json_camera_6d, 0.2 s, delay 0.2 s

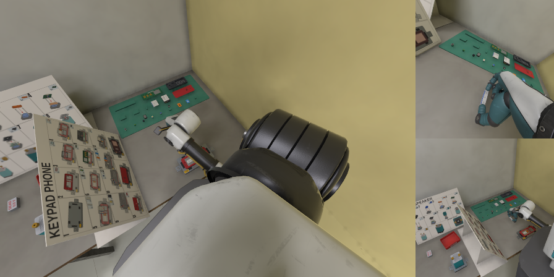R -168 -20 771, -19 58 79, -48 -76 44, 22, tips 17 21 107, 17 72 108, 6 44 67, -10 42 60, -21 40 54. Base. Head -50 60. Camera 684, 0 -50 -87
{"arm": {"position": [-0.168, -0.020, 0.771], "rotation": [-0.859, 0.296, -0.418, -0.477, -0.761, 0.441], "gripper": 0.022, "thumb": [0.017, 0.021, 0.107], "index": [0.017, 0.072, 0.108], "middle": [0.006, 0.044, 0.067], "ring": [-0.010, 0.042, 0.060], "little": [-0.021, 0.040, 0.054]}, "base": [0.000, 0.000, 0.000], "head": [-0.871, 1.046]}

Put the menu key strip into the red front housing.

{"arm": {"position": [-0.091, 0.039, 0.737], "rotation": [-0.844, 0.316, -0.433, -0.504, -0.740, 0.444], "gripper": 0.007, "thumb": [0.017, 0.024, 0.106], "index": [0.018, 0.068, 0.106], "middle": [0.006, 0.044, 0.066], "ring": [-0.010, 0.042, 0.059], "little": [-0.021, 0.040, 0.054]}, "base": [0.000, 0.000, 0.000], "head": [-0.871, 1.045]}
